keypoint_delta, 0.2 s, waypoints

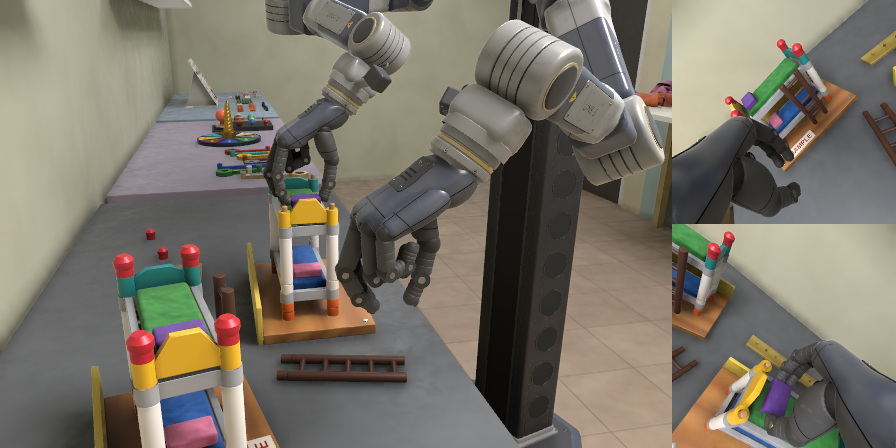R -49 227 824, 0 100 0, -98 0 -19, 39, tips 15 19 124, 23 73 125, 7 73 126, -10 42 56, -22 42 51. L 50 242 512, 0 100 0, 99 0 17, 25, tips 15 -27 124, 23 -67 126, 7 -67 125, -10 -40 66, -21 -39 59. Base. Camera 426, 0 32 95, 100 1 0

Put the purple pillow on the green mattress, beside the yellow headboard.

R499503501486500496515500502t501511498i499494499m500495499r500500500l500500500 L500500500504500501496500499t500501500i501499500r500500500l500500500 B500500500
